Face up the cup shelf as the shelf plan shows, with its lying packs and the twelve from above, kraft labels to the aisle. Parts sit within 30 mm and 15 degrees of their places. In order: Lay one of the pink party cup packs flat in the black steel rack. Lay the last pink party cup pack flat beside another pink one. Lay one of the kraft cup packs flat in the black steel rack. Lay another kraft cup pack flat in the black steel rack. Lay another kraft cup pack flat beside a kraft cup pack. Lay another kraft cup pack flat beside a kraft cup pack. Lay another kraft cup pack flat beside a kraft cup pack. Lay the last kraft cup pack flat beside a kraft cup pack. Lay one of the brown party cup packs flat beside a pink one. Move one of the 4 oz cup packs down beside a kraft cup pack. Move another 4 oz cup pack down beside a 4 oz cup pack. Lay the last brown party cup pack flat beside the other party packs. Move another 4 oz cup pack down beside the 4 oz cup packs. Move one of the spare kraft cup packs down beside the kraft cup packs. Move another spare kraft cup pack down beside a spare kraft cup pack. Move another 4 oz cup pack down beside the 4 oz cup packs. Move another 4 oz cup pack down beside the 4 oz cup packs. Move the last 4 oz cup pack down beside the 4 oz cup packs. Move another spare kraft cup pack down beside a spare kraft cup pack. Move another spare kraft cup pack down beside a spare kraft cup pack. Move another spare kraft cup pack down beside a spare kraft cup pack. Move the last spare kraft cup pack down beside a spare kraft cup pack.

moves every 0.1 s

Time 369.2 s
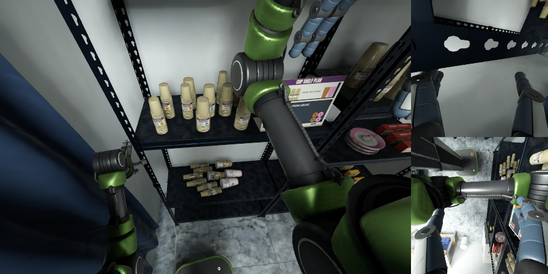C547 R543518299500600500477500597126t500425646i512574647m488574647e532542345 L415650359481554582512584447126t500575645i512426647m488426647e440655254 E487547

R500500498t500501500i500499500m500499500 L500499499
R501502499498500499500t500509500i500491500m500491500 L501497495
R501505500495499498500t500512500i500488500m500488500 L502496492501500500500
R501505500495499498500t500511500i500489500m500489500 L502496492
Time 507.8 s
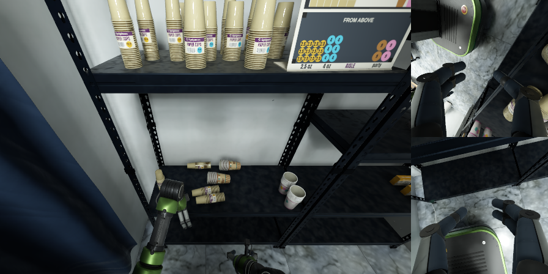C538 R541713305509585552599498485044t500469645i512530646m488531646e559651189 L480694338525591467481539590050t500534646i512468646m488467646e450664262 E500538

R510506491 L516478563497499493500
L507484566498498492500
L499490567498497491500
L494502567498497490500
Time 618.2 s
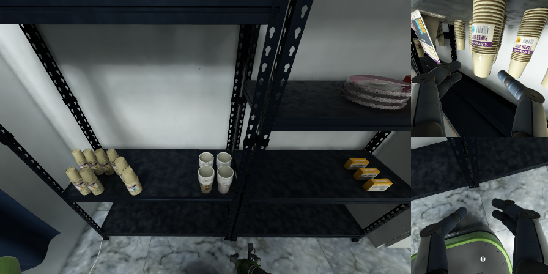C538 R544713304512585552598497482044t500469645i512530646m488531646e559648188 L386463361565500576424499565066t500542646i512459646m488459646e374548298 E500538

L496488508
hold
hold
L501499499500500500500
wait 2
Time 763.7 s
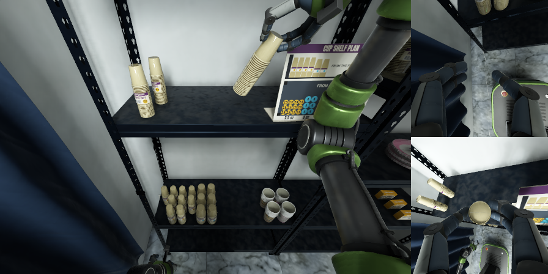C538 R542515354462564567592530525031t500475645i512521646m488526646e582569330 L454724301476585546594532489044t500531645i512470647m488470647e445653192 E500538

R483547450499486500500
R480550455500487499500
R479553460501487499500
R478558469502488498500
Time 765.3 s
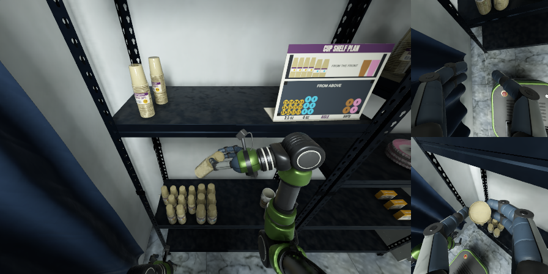C538 R512596339436550559570507571031t500475645i512521646m488526646e559650289 L454724301476585546594532489044t500531645i512470647m488470647e445653193 E500538

R478565511513490496500
R479565511513490495500
R480566510514489494500
R481566510515488493500
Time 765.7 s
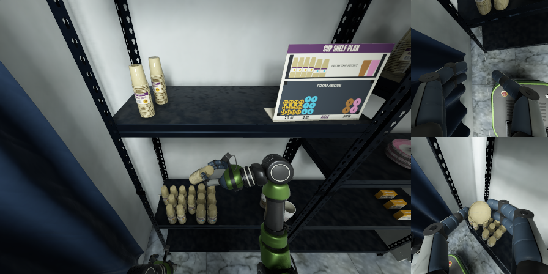C538 R504619343432544558562493578031t500475645i512521646m488526646e557659271 L454724301476585546594532489044t500531645i512470647m488470647e446653193 E500538

R483566509516487492500
R485566508516486492500
R487565507516486491500
R489563506516485491500
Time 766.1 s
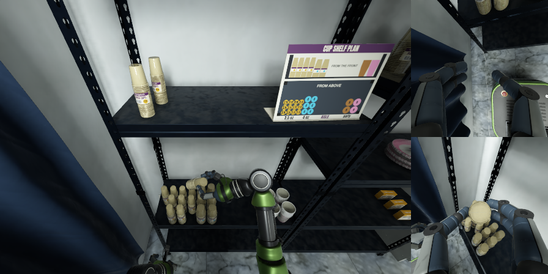C538 R499641347427540555548473584031t500475645i512521646m488526646e556662260 L454724301476585546594532489044t500531645i512470647m488470647e446653193 E500538

R491560506517484491500
R494557504517484492500
R496554503516483492500
R499550500515483492500
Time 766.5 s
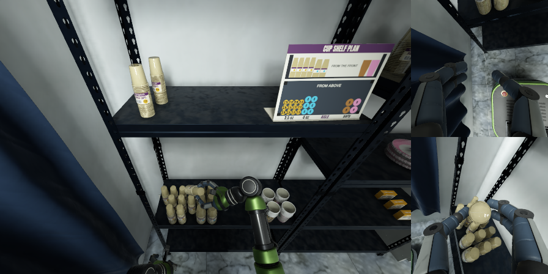C538 R496661349421537548528453584031t500475645i512521646m488526646e556663257 L454724301476585546594532489044t500531645i512470647m488470647e446653193 E500538

R501546498515483491500
R504542496515483492500
R505538494514484492500
R505531493512486493500
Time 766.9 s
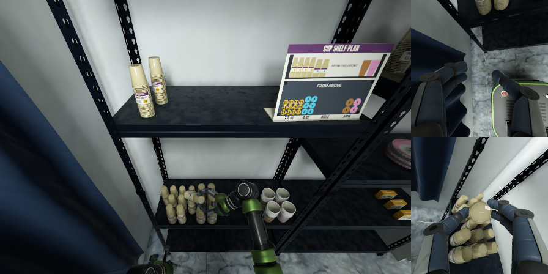C538 R497676348415537538507437578031t500475645i512521646m488526646e556663257 L454724301476585546594532489044t500531645i512470647m488470647e446653193 E500538

R505523493509489494500
R503514495506493496500
R502507497503496498500
hold
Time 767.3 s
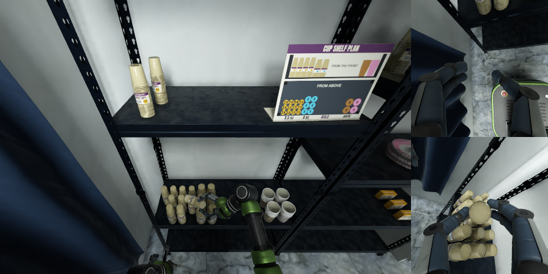C538 R498683346414539532496431572031t500475645i512521646m488526646e556663256 L454724301476585546594532489044t500531645i512470647m488470647e446653193 E500538

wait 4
R501499499
hold
hold
R501500499 B503503500
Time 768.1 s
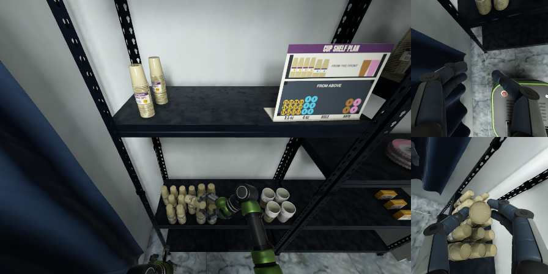C538 R498683346414539532496431572031t500475645i512521646m488526646e556663257 L454724301476585546594532489044t500531645i512470647m488470647e446653193 E500538

B511513500
B521525499
R496501503 B530534499
B533537499
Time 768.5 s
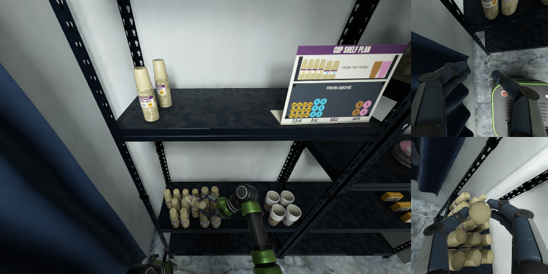C538 R494682348414538533497430572031t500475645i512521646m488526646e549662261 L449723303476585547594532489044t500531645i512470647m488470647e438652198 E500538

B530534499
B521525499
B510512499
hold
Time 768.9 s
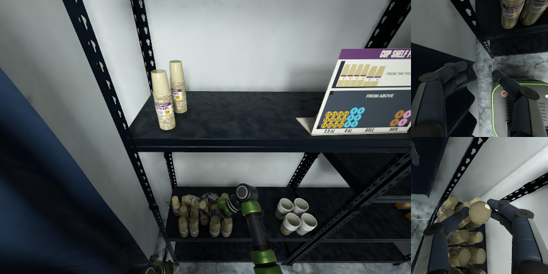C538 R495683343414539532496431572031t500475645i512521646m488526646e554662252 L450724298477586546594531489044t500531645i512470647m488470647e442652189 E500538

hold
hold
hold
hold
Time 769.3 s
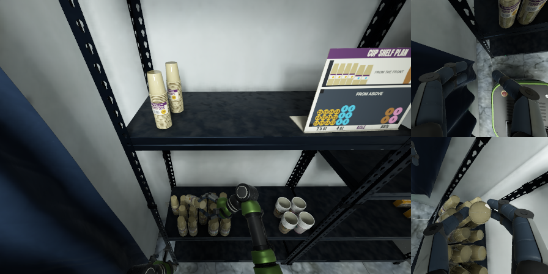C538 R496678349413538532496431572031t500475645i512521646m488526646e554658260 L451719304476585546594532490044t500531645i512470647m488470647e443648196 E500538

hold
Rm500487496
hold
hold
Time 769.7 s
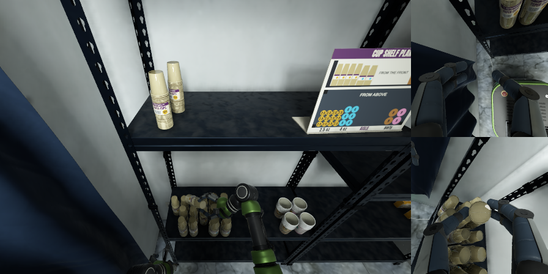C537 R496678348414539534497431572031t500475645i512521646m488525646e553658258 L451719304477585547594532487044t500531645i512470647m488470647e441648196 E500538

hold
Rt500512497i500490497m500489497
Rt500509498i500493498m500491498
R500499498
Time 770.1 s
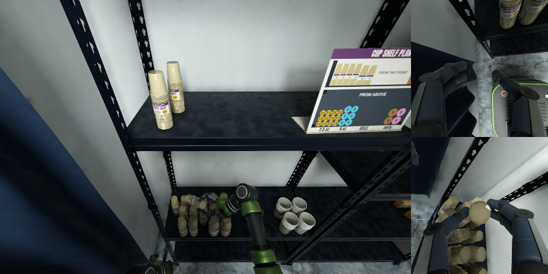C537 R496678349414539534497431572031t500475645i512521646m488525646e553658258 L451719304477585547594532487044t500531645i512470647m488470647e441648196 E500538

R500500488503497500500
R499501475507493499500
R499503462510489498500
R500504455512487497500
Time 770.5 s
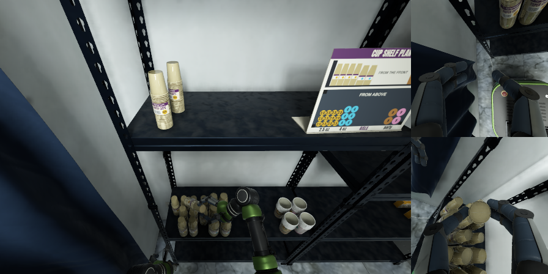C537 R496678342413538530492427567031t500475645i512522646m488525646e553659253 L451719304477585547594532487044t500531645i512470647m488470647e441648196 E500538

R501505452512487497500
R501506453511487496500
R501509456510486496500
R502513459509485495500
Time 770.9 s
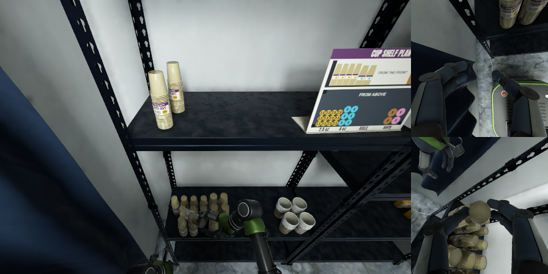C537 R496680328410538523481420556031t500475645i512522646m488525646e555659240 L451719304477585547594532487044t500531645i512470647m488470647e441648196 E500538

R503518464508484494500
R504523470508483493500
R505526479507483493500
R506529486506482492500
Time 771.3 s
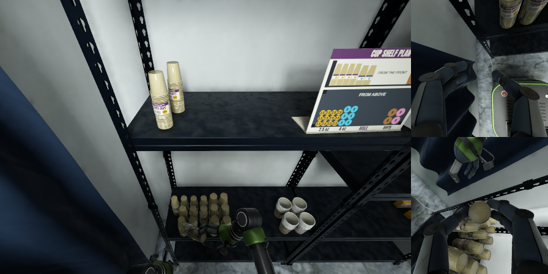C537 R497688316410544508463417542031t500475645i512522646m488525646e556659234 L451719304477585547594532487044t500531645i512470647m488470647e441648196 E500538

R506528495504482492500
R506527501503483492500t500510497i500492498m500491497
R505525506503484493500t500512497i500491498m500490497
R505522509502485493500t500513496i500490497m500488496
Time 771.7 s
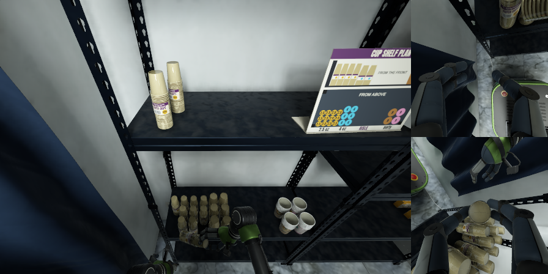C537 R499698315414551493449419529031t500475645i512521646m488525646e555659240 L451719304477585547594532487044t500531645i512470647m488470647e441648196 E500538

R504519511502485493500t500514496i500489497
R503518513501485493500
R501517514501485493500t500512496i500491497m500489497
R500516515502484492500t500511497i500492497m500491497
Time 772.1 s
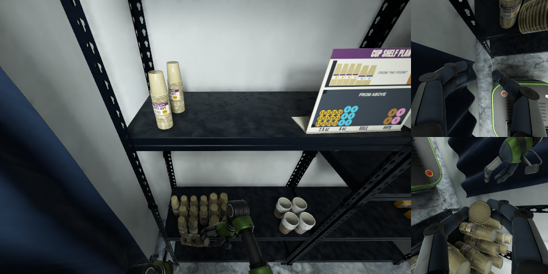C537 R500704318421558479439423518031t500475645i512521646m488525646e552659250 L451719304477585547594532487044t500531645i512470647m488470647e441648196 E500538

R500515515502483491500t500513496i500491497m500489497
R499513514503481490500i500490497
R498511513503480488500t500514496i500489497m500488497
R497508511504480487500
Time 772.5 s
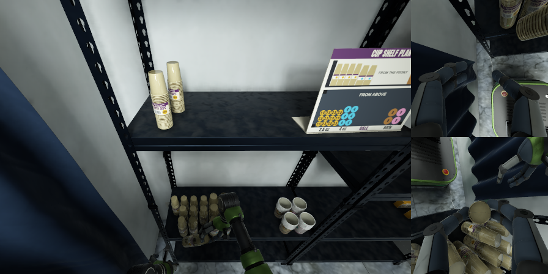C537 R500709323432565466430429504031t500475645i512521646m488525646e549657261 L451719304477585547594532487044t500531645i512470647m488470647e441648196 E500538

R497505510505480487500
R497503508505480487500
R496501507505480486500
R497499507505480486500
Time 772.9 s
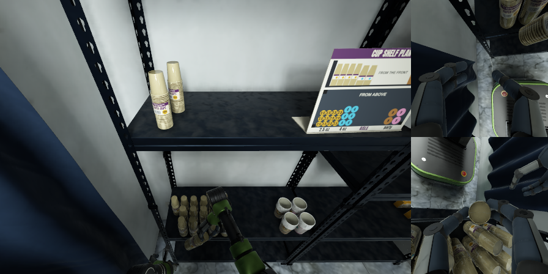C537 R500712326456577455420443480031t500475645i512521646m488525646e543655268 L451719304477585547594532487044t500531645i512470647m488470647e441648196 E500538

R496498507505480486500
R497497507505480487500
R496496506505480487500
R497496505506480487500
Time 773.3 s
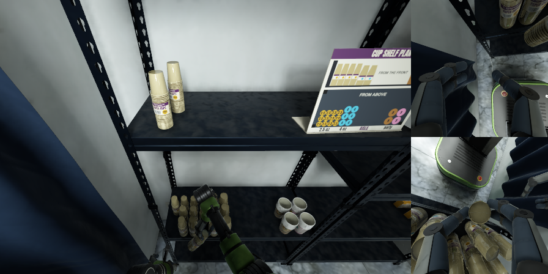C537 R499711328480585452420457458031t500475645i512521646m488525646e537652272 L451719304477585547594532487044t500531645i512470647m488470647e441648196 E500538

R496495505506480487500
R497496505506480487500
R496495505505480487500
R497496505505480487500
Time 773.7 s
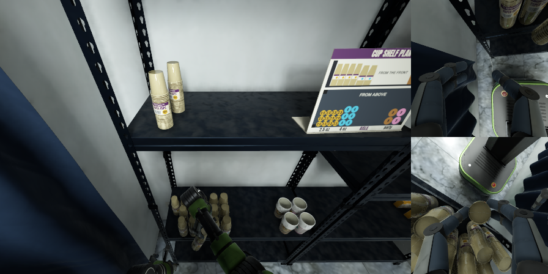C537 R499710330501589455425471440031t500475645i512521646m488525646e532650273 L451719304477585547594532487044t500531645i512470647m488470647e441648196 E500538

R497496505505480487500
R497496504506480487500
R497496503506480488500
R498497502506480489500
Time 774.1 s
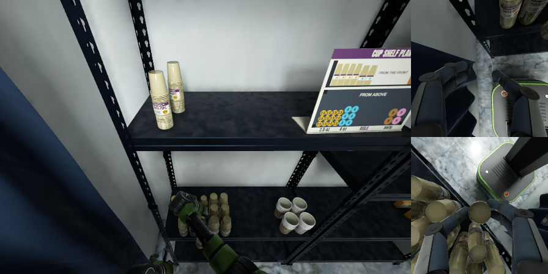C537 R498709332528589465440487421031t500475645i512521646m488525646e528649273 L451719304477585547594532487044t500531645i512470647m488470647e441648196 E500538

R499499500506483490500
R499500499505486492500
R500500499504490495500
hold
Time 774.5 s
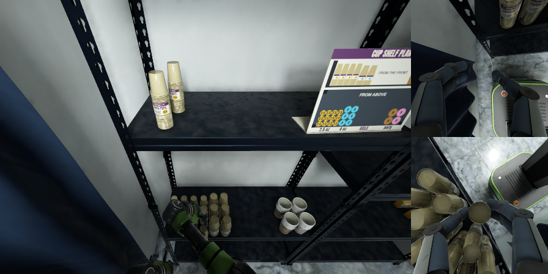C537 R498709333542587476455497411031t500475645i512521646m488525646e526650270 L451719304477585547594532487044t500531645i512470647m488470647e441648196 E500538

R501500499501498499500
hold
hold
hold
